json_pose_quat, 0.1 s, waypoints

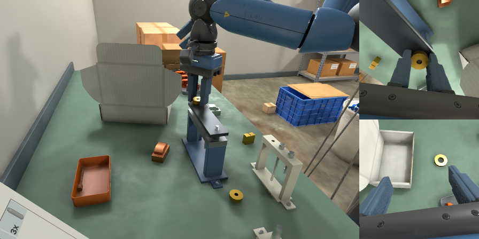R 607 -299 252, 72 -6 -69, 8 -98 17, 94. L 571 -27 149, 0 0 -100, 76 -64 0, 28. Base. Camera 646 540 399, -4 -87 -49, -100 3 3
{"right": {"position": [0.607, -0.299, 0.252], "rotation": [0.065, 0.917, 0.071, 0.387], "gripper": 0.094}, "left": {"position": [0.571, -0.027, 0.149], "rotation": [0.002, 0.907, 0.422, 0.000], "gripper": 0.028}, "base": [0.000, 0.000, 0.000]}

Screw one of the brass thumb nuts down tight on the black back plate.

{"right": {"position": [0.608, -0.298, 0.252], "rotation": [0.065, 0.919, 0.072, 0.383]}, "left": {"position": [0.573, -0.026, 0.148], "rotation": [0.001, 0.951, 0.310, -0.001], "gripper": 0.000}, "base": [0.001, 0.000, 0.000]}
